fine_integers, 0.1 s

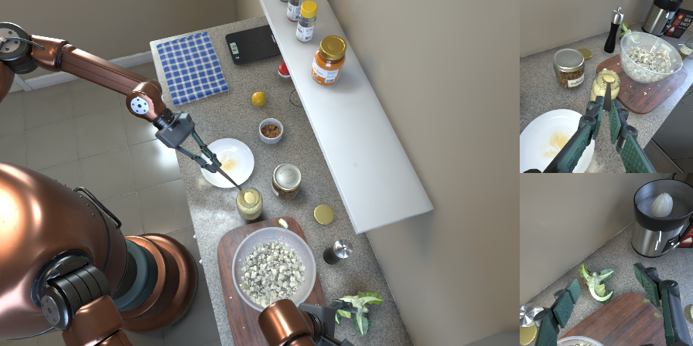R 221 -809 284, 21 -61 -77, -94 -33 0, 92. L 461 -284 220, -9 -77 -63, -99 12 -1, 12. Camera 177 -589 1156, 32 17 -93, 47 -88 1
22143,-80919,28420,21434,-15213,7778,9179,46085,-28397,22006,15700,-17894,7566,1215

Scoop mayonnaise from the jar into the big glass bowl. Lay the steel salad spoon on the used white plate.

22142,-80927,28426,21423,-15211,7779,9177,46243,-27421,22867,14926,-16986,8315,35
